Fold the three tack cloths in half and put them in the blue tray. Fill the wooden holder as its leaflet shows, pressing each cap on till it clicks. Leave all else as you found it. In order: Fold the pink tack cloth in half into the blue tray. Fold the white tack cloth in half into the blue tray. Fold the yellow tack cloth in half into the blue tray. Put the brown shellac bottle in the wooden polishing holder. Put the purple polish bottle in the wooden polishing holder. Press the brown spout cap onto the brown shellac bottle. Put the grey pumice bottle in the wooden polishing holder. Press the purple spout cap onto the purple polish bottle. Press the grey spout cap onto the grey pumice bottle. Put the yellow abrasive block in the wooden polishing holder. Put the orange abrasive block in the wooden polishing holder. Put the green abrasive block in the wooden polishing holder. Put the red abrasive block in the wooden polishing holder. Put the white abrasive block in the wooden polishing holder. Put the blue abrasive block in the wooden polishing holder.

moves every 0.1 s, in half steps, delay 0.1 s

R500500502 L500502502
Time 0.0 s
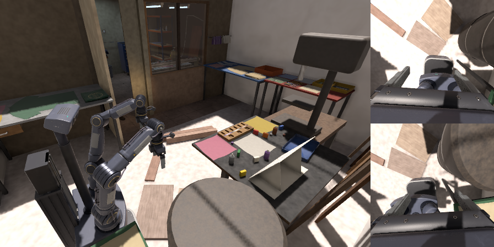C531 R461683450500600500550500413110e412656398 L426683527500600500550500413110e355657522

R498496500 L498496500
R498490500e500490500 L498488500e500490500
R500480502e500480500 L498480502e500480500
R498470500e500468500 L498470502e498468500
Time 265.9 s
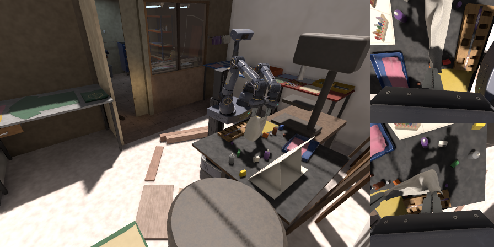C531 R628670560499600500411499455002e602586630 L663680580500600500443500582002e666605657

hold
hold
hold
hold
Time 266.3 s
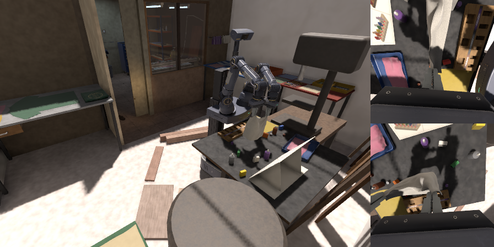C531 R628670561499600500411499455002e602586630 L663680580500600500443500582002e666605657

hold
hold
hold
hold
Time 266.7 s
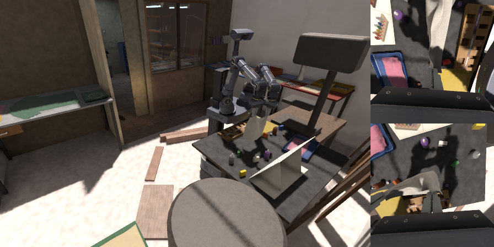C531 R628670561499600500411499455002e602586630 L663680580500600500443500582002e666605657

hold
hold
hold
hold
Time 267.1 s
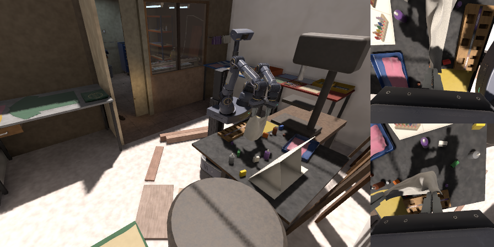C531 R628670561499600500411499455002e602586630 L663680580500600500443500582002e666605657

hold
hold
hold
hold
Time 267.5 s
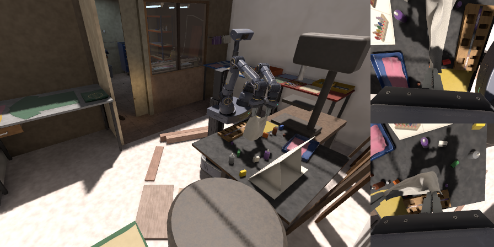C531 R628670561499600500411499455002e602586630 L663680580500600500443500582002e666605657

hold
hold
hold
hold
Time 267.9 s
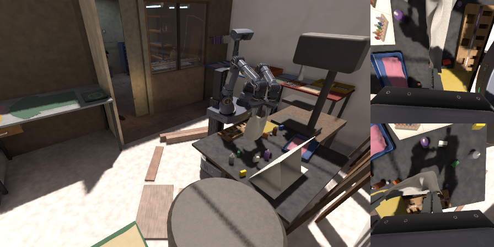C531 R628670561499600500411499455002e602586630 L663680580500600500443500582002e666605657

hold
R534500500498486498500 L530498504498496500500
R570502494498472498500 L560496506498494500500
R589504491498466500500 L576496507496492500500
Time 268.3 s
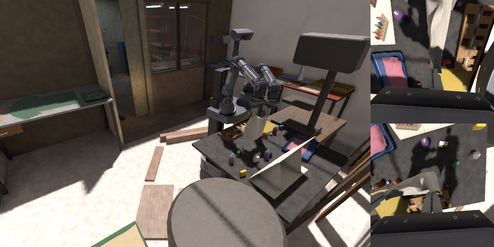C531 R630670560500600499412500452002e603586630 L665680580500600500442500582002e667605657

R589504491498466500500 L576496505496492498500
R585504493496466498500 L572496506498492498500
R585504493496464498500 L572494506498492498500
R585502493496466498500 L572494506498492498500
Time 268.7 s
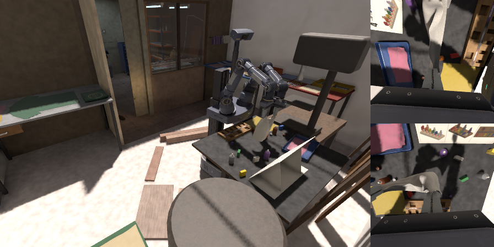C531 R648671558501600498427499432002e614589626 L681679581501600498438502578002e674604659

R585502491498466498500e555526481 L572494504498492498500
R587502491498466498500 L572496504498492498500
R585504493496466498500 L570498506498494498500
R568502504496468498500 L561498512496496496500
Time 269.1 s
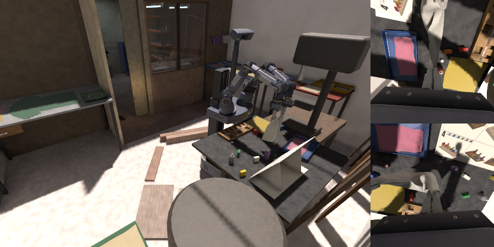C531 R667672556502600497446499416002e625594623 L696678581502600497433504575002e680605659

R555502515494468498500 L553500517496498496500
R549500521494468500500 L549500521496500496500e513494513
R551500523494468500500 L551500521496500498500e515494511
R551502523494468498500 L549500519496500498500
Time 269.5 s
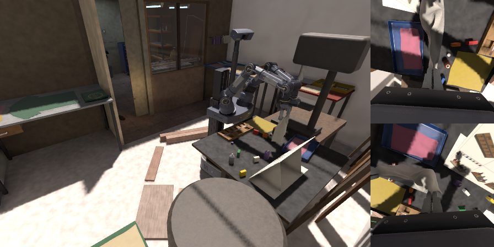C531 R681673558504600494470495405002e631598622 L709679585505600494433508573002e685604662

R551502521494468498500 L551502521496500496500
R549502521494468500500 L549502521496500496500
R549502521494470500500 L549500519496500496500
R549502521494468498500 L551500519
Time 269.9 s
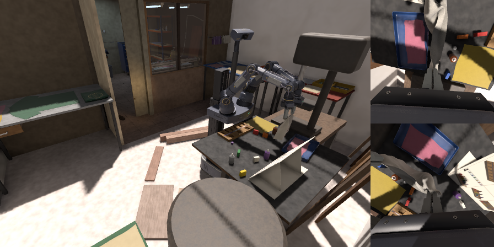C531 R690674562506599492490492401002e634599623 L718679588507599492433511573002e688603665

R549502521494468498500 L549500519496500498500
R549502521494468500500 L549502519496500496500
R547502521496470500500 L545502519496500496500
R527500514498482500500 L527500514
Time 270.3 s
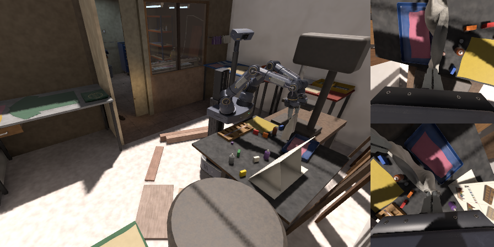C531 R701674566509599489513488402002e637601623 L729680592509599490433514573002e692602667

R508498504 L510498507
hold
hold
hold
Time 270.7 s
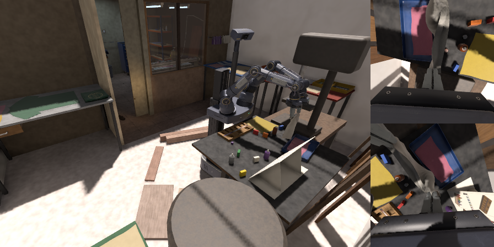C531 R705674568510599489521487403002e639602623 L733680593510599489433515573002e694602668

hold
L496498500
R496498500
L496500500
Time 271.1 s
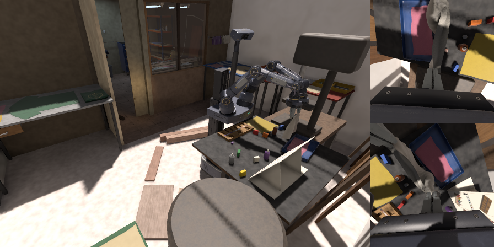C531 R705675568510599489521487403002e639602623 L733680593510599489433515573002e694602668

hold
hold
hold
hold
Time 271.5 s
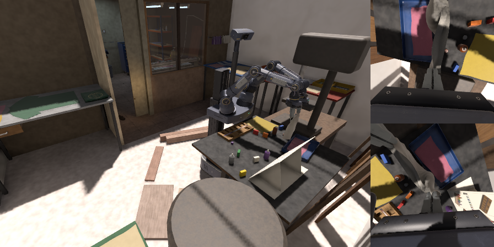C531 R705674567510599489521487403002e639602623 L733680593510599489433515573002e694602668

hold
hold
hold
hold
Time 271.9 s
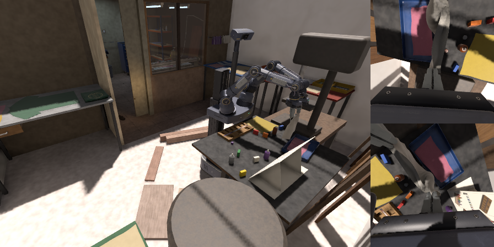C531 R705674567510599489521487403002e639602623 L733680593510599489433515573002e694602668

hold
hold
hold
hold
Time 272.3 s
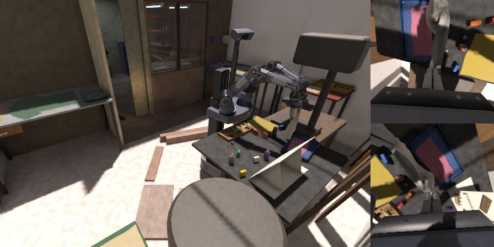C531 R705674567510599489521487403002e639602623 L733680593510599489433515573002e694602668

hold
hold
hold
hold
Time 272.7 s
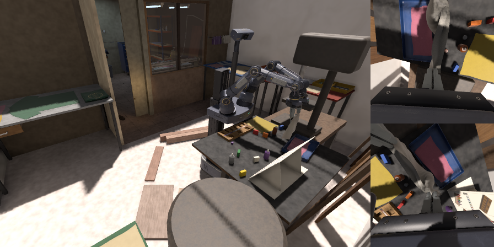C531 R705674567510599489521487403002e639602623 L733680593510599489433515573002e694602668

hold
hold
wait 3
R498502502e506504504 L498500502
R498518502498498500500e508506504 L496514502
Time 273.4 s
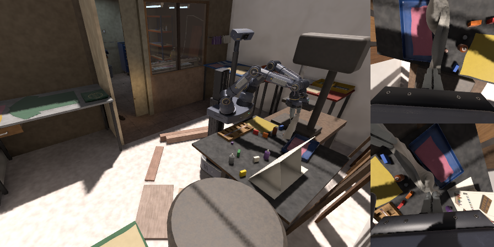C531 R705674567510599489521487403002e639602623 L733680593510599489433515573002e694602668

R496534500498496500500e508508500 L494528504498500500500
R496544498498494498500 L494538504498500498500
R494546498498496498500 L494536504
R496544500498496500500 L494536504498500498500
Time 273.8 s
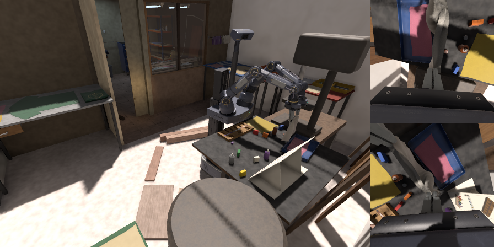C531 R704681567510599488523486404002e640603623 L732685593510599488433516573002e694603668

R500544496496494500500 L498536500496500498500
R519536477490492493500 L517532479492500494500
R539528456485488489500 L539524454487500489500
R552526441481486487500 L554526441483500485500
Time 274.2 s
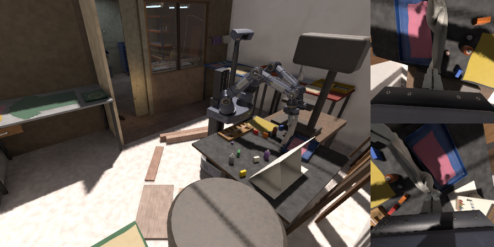C531 R707690564514598484527481406002e643607620 L734693590514598485434521572002e695606664

R556532437481488487500 L558534437481500483500
R558538435481492485500 L558540437481500483500
R556542437481498485500 L556542437483500483500e511554453
R554544441483500485500 L552542441483500485500e511558455
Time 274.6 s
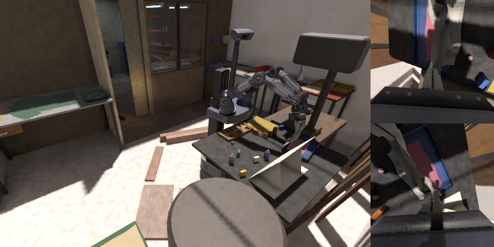C531 R717697552523594474532468411002e648614616 L745700579523594474436535569002e698613658

R549546445485500485500 L549544445485500485500
R547548449487500487500 L549548449485500487500
R543546455487500487500 L543546453487500489500
R526528474 L526528474491500491500
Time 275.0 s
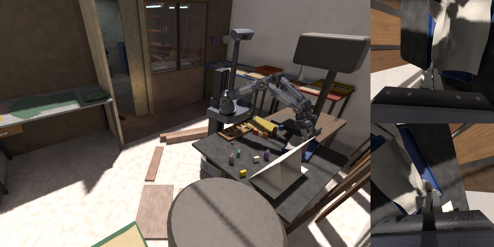C531 R728707540532588464528455415002e655627610 L756710567532588464441548565002e700626650

R507508490 L507510490496500496500
hold
hold
hold
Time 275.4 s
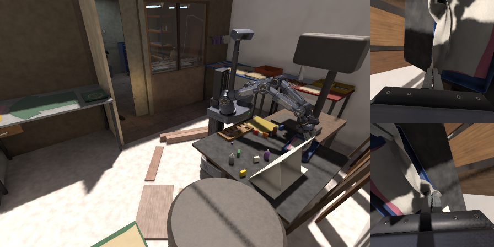C531 R732711536535585461527451417002e656632608 L759714563535585461442552563002e702631647

hold
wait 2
R506506494498500498500 L508512497498500498500
R511516489496502496500 L516528493494500496500
R509524489500506494500 L517540491494500496500
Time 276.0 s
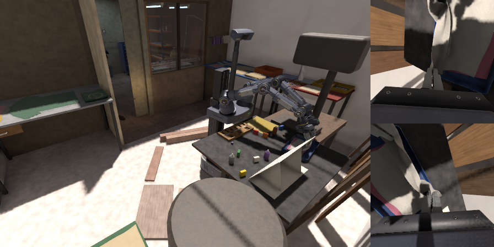C531 R733713535536585460526450417002e657634607 L761717562536584460443554562002e703633646

R500524496504512494500 L509536491494500496500
R492522503509520491500 L502530496496500496500
R487524511513526489500e511510511 L498530504
R485522515515530489500e509506513 L494524508498500498500
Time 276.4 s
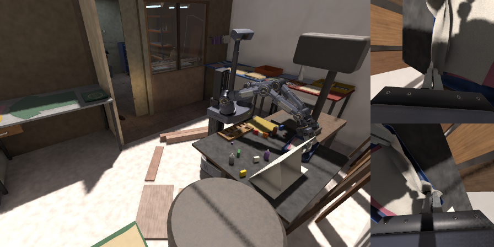C531 R733717534536584460514453413002e658636607 L762723561538582458444557561002e703637645

R481524519517532489500e505502510 L489522511
R477522523517532489500e503496510 L487516513500500500500
R474522524517534489500 L487514513502500502500
R474520524517534491500 L487510513502500502500
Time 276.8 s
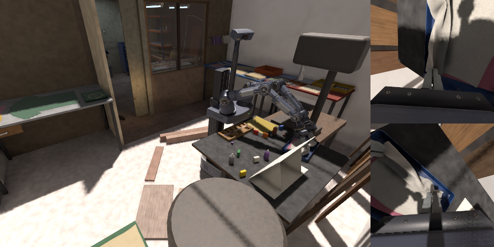C531 R729722538534586462490464407002e660635609 L761728563539582458444557560002e702638644

R474520524519534491500 L487510513502500502500
R477516523519532491500 L487506513502500502500
R477516523518534493500 L487504513
R477514523518534493500 L489504511502500502500
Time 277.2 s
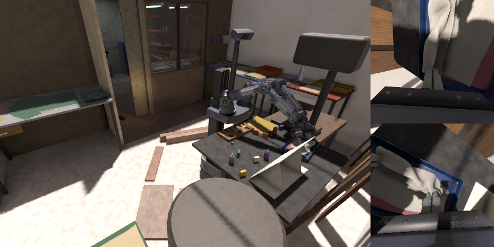C531 R723727543530589467462479410002e660633613 L758730565537583459443555561002e702636644

R479514523518534493500 L491502509
R479512519516536493500 L491502509502500502500
R481512519516536495500 L491500509
R481508517516536495500 L494500508502500500500
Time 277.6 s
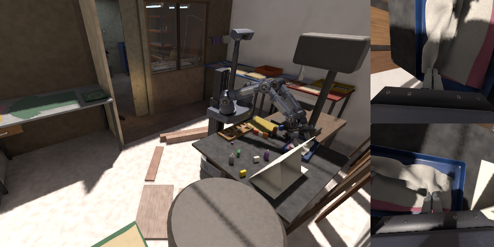C531 R719730547526592470440492421002e661633615 L756731567536584460443553562002e701635644

R485506515514532493500 L494500506
R490502507508520497500
R496500504502508498500
hold
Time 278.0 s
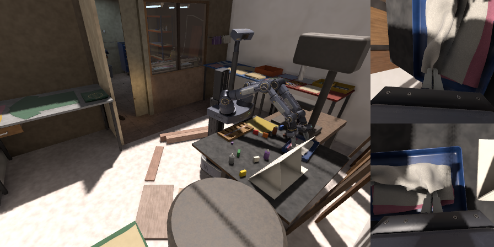C531 R717731549525593473428499431002e661633616 L756732568536585461443553562002e701635644

hold
R496500494 L498498508
R495502490500500500520 L495498512
R493502490 L493498512
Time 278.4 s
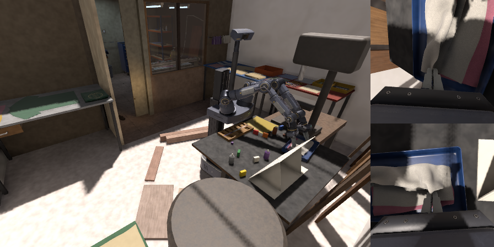C531 R717732548525593473428499431002e661633615 L756732569536585461443553562002e701634645

R493500492500500500525 L493498510
R491498491
R490496493500500500510
R488494493
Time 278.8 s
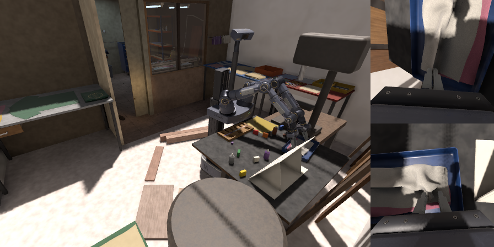C531 R716732546525593473428499431032e661633614 L755732570536585461443553562002e700633645

R487492491500500500505
R487488489
R489482491 L500498502500500500520
R488474497
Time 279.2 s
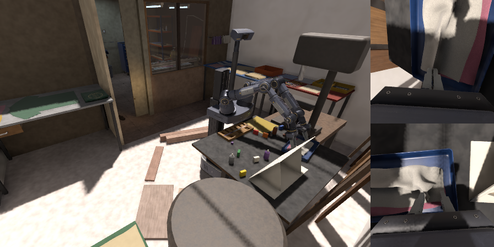C531 R713730544525593473428499431038e659631612 L755732570536585461443553562002e700633645

R490468503 L498498502500500500525
R489462509e495478516 L496496504
R487460513 L494496508500500500531
R485458515 L491492509
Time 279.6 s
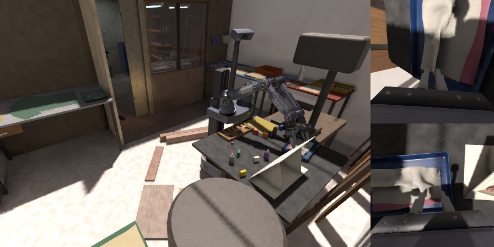C531 R711722545525593473428499431038e657626615 L754731570536585461443553562029e700632645

R485460515 L489490509500500500510
R485464515 L489484511
R487470515 L489478513502500502500
R487474513 L485466515
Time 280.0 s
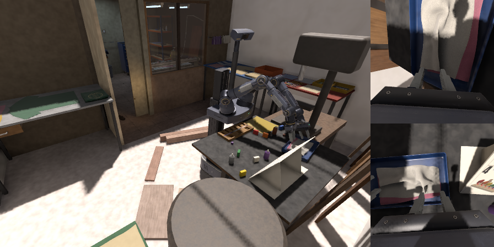C531 R709716547525593473428499431038e655621617 L753729572536585461442553562039e699630646

R489478513 L481460517504500504500
R489482511 L479450519506500504500
R491486509 L479448519506500504500
R496490506 L485464511
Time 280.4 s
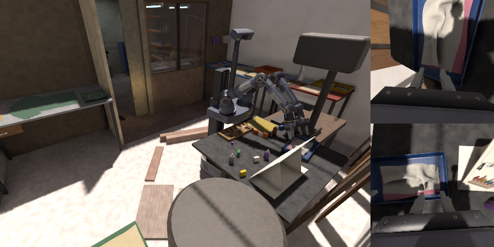C531 R707712550525593473428499431038e652616620 L749720575533587464441549564039e697623650

hold
hold
hold
hold
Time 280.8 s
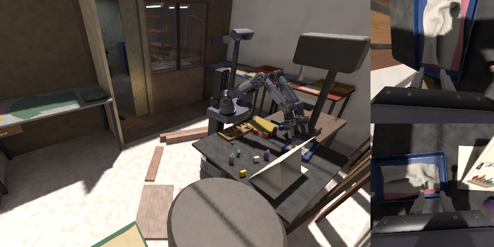C531 R706711550525593473428499431038e652616620 L748717576533588464441548564039e696619652

hold
R507512490500500500491 L488510495502500502490
R515526481500500500481 L479522487504500504481
R519534477 L475530480504500504500
R519532477502502500472 L475528482504500504471
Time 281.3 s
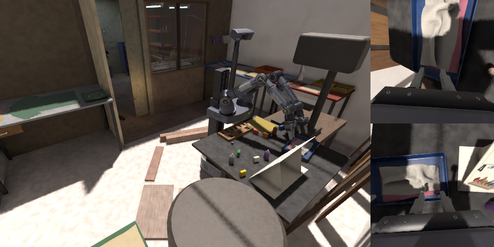C531 R708714548525593473428499431038e654619618 L746720575531589466440547565039e696621650

R519532477 L473528482504500504500
R519532477500502500475 L473526482504500502474
R519534477500502500500 L473528482504500502500
R519532479 L475528482504500504500
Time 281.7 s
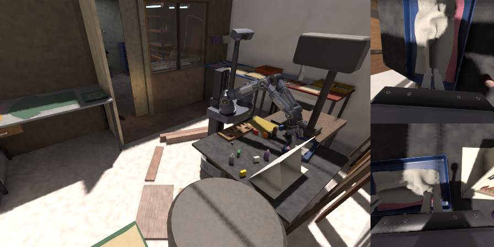C531 R712721543524593473427499432000e657627613 L741726571529590468439543566000e694627646

R515532483 L485530483
R513534489 L497532486502500502500
R510536493 L503534486502500502500
R508536495 L505532486
